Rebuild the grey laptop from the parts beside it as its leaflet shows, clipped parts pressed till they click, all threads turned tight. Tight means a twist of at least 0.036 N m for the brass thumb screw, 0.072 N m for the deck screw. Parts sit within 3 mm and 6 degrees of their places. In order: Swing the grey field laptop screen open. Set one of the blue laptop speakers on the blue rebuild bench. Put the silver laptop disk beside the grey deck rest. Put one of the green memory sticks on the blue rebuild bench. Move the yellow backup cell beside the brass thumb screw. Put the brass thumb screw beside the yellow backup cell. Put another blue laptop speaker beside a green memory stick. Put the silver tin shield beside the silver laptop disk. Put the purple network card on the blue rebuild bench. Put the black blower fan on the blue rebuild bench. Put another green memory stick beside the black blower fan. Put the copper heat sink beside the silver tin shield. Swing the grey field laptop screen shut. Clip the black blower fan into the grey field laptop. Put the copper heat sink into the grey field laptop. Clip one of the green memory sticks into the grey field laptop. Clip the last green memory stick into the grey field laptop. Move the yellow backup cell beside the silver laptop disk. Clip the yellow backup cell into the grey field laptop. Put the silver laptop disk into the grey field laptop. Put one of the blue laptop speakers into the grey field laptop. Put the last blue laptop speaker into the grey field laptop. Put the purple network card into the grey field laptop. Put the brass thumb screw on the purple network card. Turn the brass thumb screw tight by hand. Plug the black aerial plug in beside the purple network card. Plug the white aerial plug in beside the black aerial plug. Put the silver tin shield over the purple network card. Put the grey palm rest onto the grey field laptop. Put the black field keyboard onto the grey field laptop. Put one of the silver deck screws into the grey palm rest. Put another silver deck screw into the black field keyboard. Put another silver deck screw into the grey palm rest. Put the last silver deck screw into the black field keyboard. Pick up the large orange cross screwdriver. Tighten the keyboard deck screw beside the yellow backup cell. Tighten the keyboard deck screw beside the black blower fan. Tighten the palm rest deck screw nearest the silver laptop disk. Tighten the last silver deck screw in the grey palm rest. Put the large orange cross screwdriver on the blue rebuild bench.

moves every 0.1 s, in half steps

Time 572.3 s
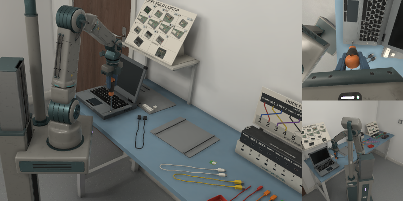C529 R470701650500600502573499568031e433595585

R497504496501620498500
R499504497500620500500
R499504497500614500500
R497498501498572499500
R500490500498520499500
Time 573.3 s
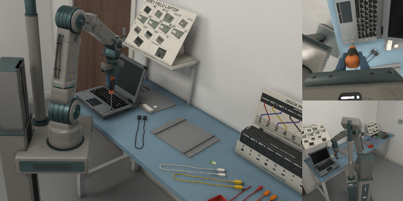C529 R470699650500600501572499569031e432595583

R499500502498382499500
R500500500500382500500
R502498501499382502500
R502500505497382501500
R501500507497382501500e499502511
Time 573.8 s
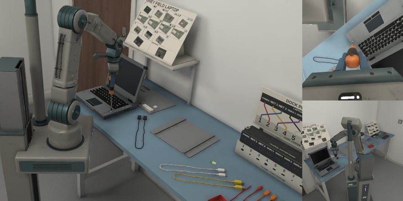C529 R470699651499600498472502596031e434595585

R497500501500382500500
R496498500500382500500
R497498501498382499500
R498500503497382501500
R497500501497382501500
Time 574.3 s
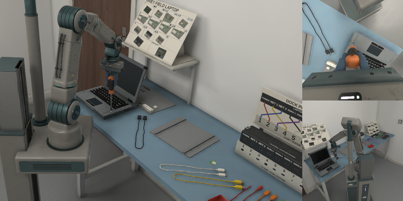C529 R469699651501600496402502519031e434596585

R498500499499382502500
R497500498500382500500
R496500500498382499500
R495498497498382499500
R498498499497382501500
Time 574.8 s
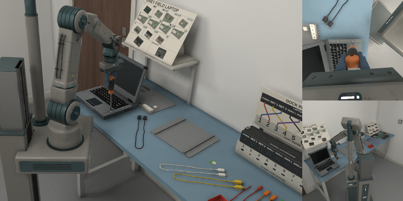C529 R469699651504600497437500422031e434595584

R500500496499382502500
R500500496499390502500
R499498497500430500500
R500498500500474500500
R500500500500496500500
